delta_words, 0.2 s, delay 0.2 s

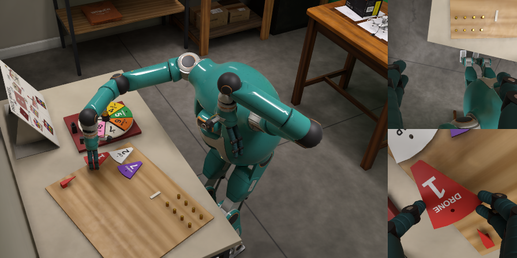R -386 1360 1313, -1 100 -1, 17 -1 -99, 74, tips 0 -48 145, 12 44 146, -12 42 147. L 127 1014 1082, 0 100 0, -61 0 79, 126, tips 0 75 145, 12 -74 147, -12 -74 147. Base. Camera 1426, 2 67 75, 100 -3 0

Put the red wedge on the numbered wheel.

R left 27 up 27 away 82 cw 5 close 15t500506500i500495500m500492500 L down 1 tipaway 0 B500500500
